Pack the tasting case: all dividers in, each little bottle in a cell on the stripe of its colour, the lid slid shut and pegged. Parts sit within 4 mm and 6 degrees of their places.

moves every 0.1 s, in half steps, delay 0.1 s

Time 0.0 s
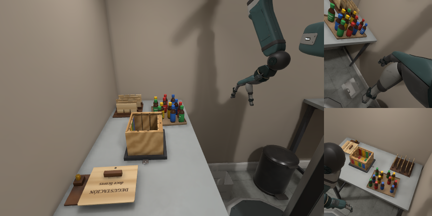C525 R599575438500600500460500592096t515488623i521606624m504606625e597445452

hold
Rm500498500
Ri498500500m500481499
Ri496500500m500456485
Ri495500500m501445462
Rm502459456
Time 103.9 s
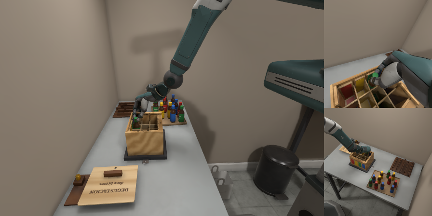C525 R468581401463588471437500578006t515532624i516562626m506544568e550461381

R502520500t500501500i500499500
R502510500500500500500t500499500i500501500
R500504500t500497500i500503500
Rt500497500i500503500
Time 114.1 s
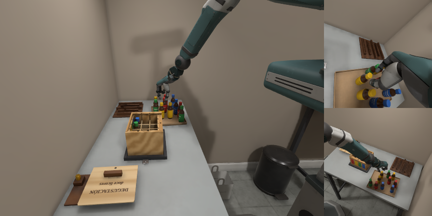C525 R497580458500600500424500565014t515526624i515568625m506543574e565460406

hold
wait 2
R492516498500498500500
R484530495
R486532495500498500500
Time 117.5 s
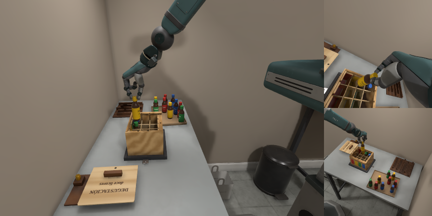C525 R468554393500600500403500526006t516531624i516561626m507544569e559440373

R497500486
hold
R500500498500500500500
hold
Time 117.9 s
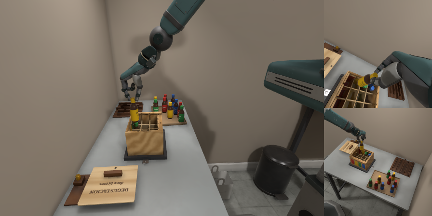C525 R467554391500600500403500525006t516531624i516561626m507544569e559441372

hold
hold
hold
R498500502
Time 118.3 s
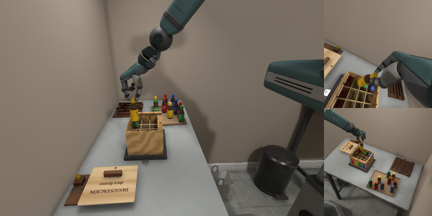C525 R467554391500600500403500525006t516531624i516561626m507544569e559441372

R496502504
R498514504
R500528502
R500540500
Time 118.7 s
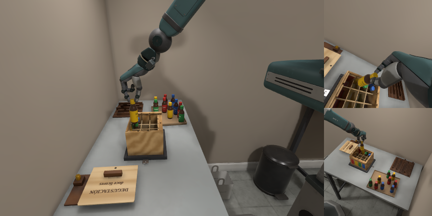C525 R467556391500600500403500525006t516531624i516561626m507544569e558442372

R498550500
R498552500
R500550500498502502500
R502536502492514505500
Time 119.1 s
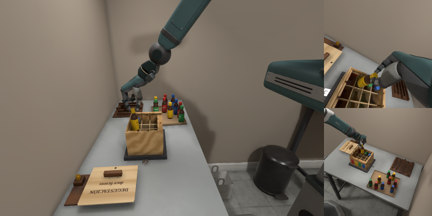C525 R466567391500600500403500525006t516531624i516561626m507544569e554448373

R506524502484526507500
R508522504473538512500
R508526504469548516500
R510532505465550520500
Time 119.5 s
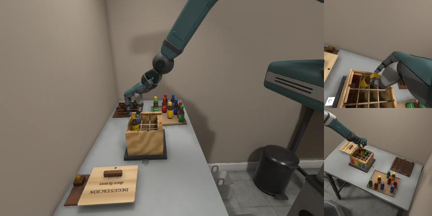C525 R467573391492599486411499545006t516531624i516561626m507544569e552452374

R510534507466548524500
R512538507468544526500
R512540505474536524500
R508538502485520517500
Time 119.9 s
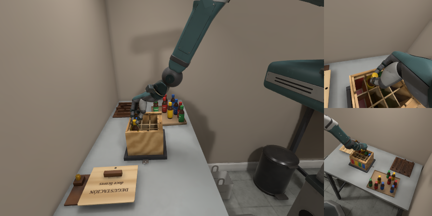C525 R468580392468590470431500572006t516531624i516561626m507544569e550457376

R502530500t500503499i500496499
R500520500t500501500i500499500
R500512500500500500500t500499500i500501500
Rt500497500i500503500
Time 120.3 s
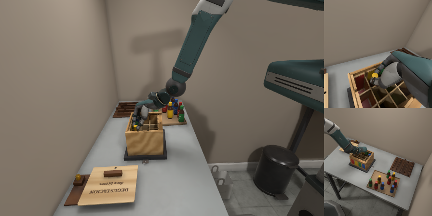C525 R468585392462587468435500576007t515530624i516561626m507544569e548463377

Rt500496500i500504500
Ri500504500
Rt500499500m500500502
Rt500501500
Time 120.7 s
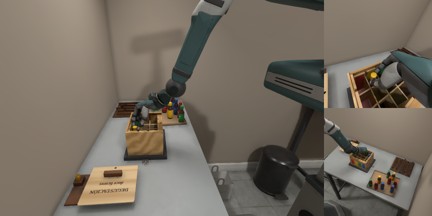C525 R468586392461587468435500576012t515527625i516565626m507544569e548464377

Rm500500502
Ri499500499m500500502
Rm500500502
R500490500m500500502
R500466500m500500502
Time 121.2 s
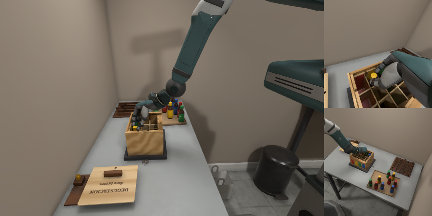C525 R468586392462587468435500576012t515528625i515566625m507544572e548464377

R511456509502500498500t500498500i500502500
R532468530506498494500
R555484551513496491500
R574488571517496487500
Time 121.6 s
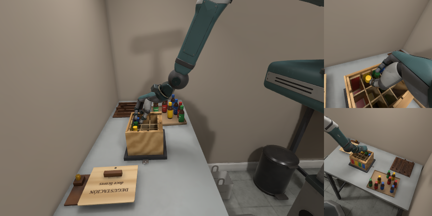C525 R473579396464589471435499576014t515526625i515567625m507543574e551457378

R583486581519496485500
R587486584519496483500
R589490586517496483500
R589494586517496481500
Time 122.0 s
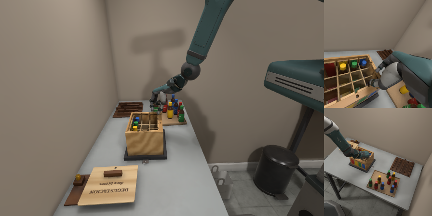C525 R490577413475595482432496573015t515526625i515568625m507544574e558450386

R589500588517496481500
R589508588515496481500
R587512586513498481500
R585512585513498481500
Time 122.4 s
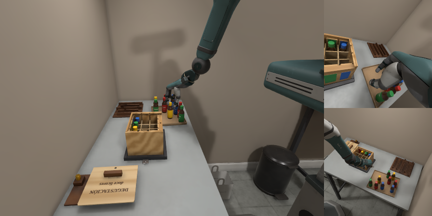C525 R507577429486599492430496571015t515526625i515568625m507544574e566446396

R578510575511496483500
R561508556507498486500
R538506536504500492500
R519504521502500496500
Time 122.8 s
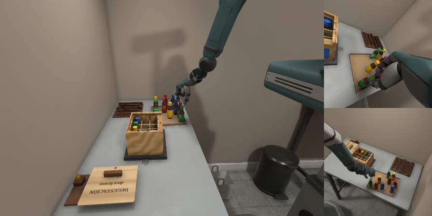C525 R524579445499600499428500570015t515526625i515568625m507544574e572446404

hold
R504500504
hold
hold
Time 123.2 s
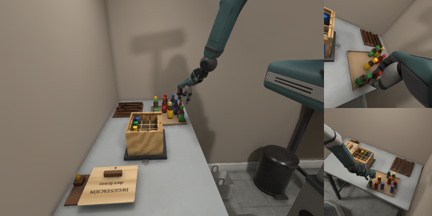C525 R525580447500600500428500570015t515526625i515568625m507544574e573446405

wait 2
R492514498500498500500
R484528497500496500500
R486532497
R494524500t500506500i500496500
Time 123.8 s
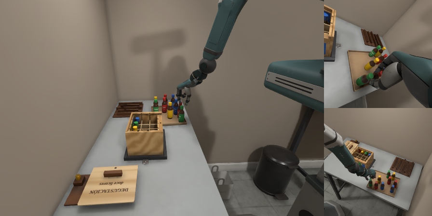C525 R524583446500600500428500569015t515526625i515568625m507544574e572449406

R500516500
R502510500t500506500i500496500
R500506498t500505500i500495500
Rt500505500
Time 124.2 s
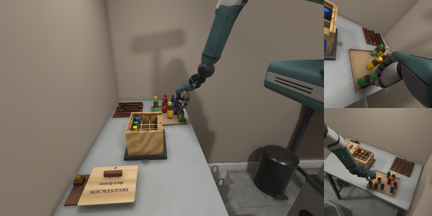C525 R523587446500600500427500569008t515531625i515564625m507544574e570452407

R500500500t500502499i500499499
Rt501504498i501497498m500500499
Ri501497499m500500497
Rt500505499i500495500
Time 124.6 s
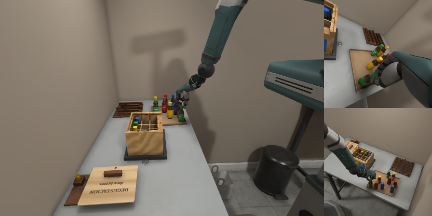C525 R523587446500600500427500569006t515532625i515563625m507544574e570453407

R500490500m500500497
R500474500
R498470498
R494480494500498500500i501495498m500500498
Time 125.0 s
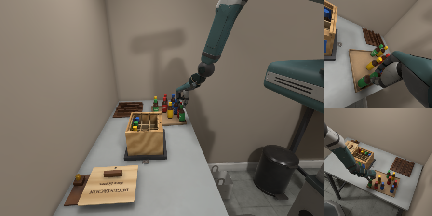C525 R523585446500600500427500569005t515533625i515563626m507544570e571451406

R487482485500496500500
R475466476500492500500
R464444466500490500500
R455424453500486500500
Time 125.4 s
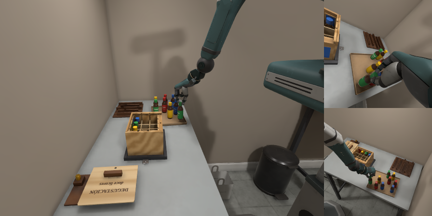C525 R520580443500600500425500566005t515533625i515562625m507544568e571447403

R445414445500484500500
R438412440500482500500
R432420436498482500500
R428428429498482500500
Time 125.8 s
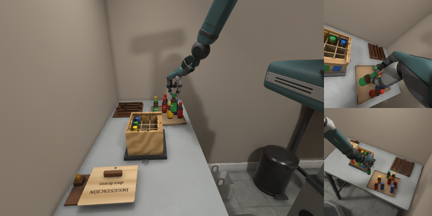C525 R509563433500600501418500557005t515533625i515562625m507544568e573435392

R423446423498480500500
R419470421500478500500
R419492421500480500500
R423508423500482500500
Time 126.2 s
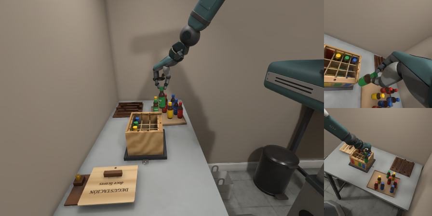C525 R493551418500600500411500545005t515533625i515562625m507544568e571431382

R434512434500484502500
R449510447500488502500
R464506462500492500500
R477502477
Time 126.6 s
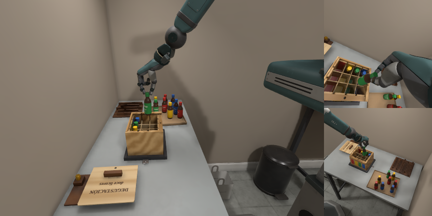C525 R481553406500600500406500535005t515533625i515562625m507544568e564436377

R489500487500498502500
R496498494
hold
hold
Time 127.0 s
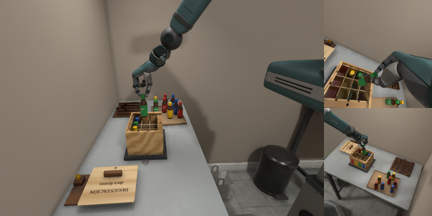C525 R476554401500600500405500532005t515533625i515562625m507544568e563437376

hold
hold
hold
hold
